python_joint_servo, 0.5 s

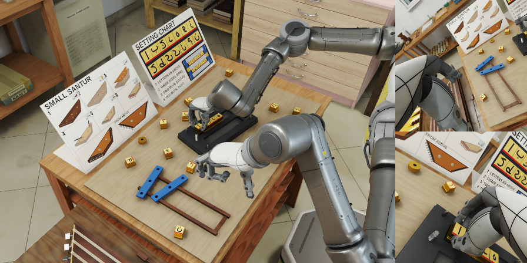R joints 93 5 -91 75 57 -84 112, 672 186 888, 0 0 -100, 96 -29 0, 20, tips 16 32 134, 26 69 135, 7 69 135, -11 46 60. L joints -19 80 64 127 94 -98 25, 380 558 1154, 0 0 -100, -100 0 0, 104, tips 9 10 133, 26 -112 135, 6 -113 135, -11 -43 72. Torso joints 666. Base. Camera 163 1063 1843, 36 -62 -70, -86 -50 0
right.servo_j([1.615, 0.092, -1.589, 1.316, 1.003, -1.461, 1.955])
right.gripper.move(0.020)
right.move_thumb(0.016, 0.032, 0.134)
right.move_index(0.026, 0.069, 0.135)
right.move_middle(0.007, 0.069, 0.135)
right.move_ring(-0.011, 0.046, 0.060)
left.servo_j([-0.336, 1.397, 1.110, 2.214, 1.636, -1.706, 0.433])
left.gripper.move(0.104)
left.move_thumb(0.009, 0.010, 0.133)
left.move_index(0.026, -0.112, 0.135)
left.move_middle(0.006, -0.113, 0.135)
left.move_ring(-0.011, -0.043, 0.072)
torso.move(0.666)
base.move(0.000, 0.000, 0.000)

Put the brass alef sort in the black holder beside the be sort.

right.servo_j([1.608, 0.085, -1.607, 1.309, 1.000, -1.446, 1.964])
right.gripper.move(0.006)
right.move_thumb(0.017, 0.054, 0.127)
right.move_index(0.024, 0.059, 0.132)
right.move_middle(0.006, 0.059, 0.131)
left.servo_j([-0.335, 1.400, 1.112, 2.211, 1.639, -1.708, 0.434])
torso.move(0.664)
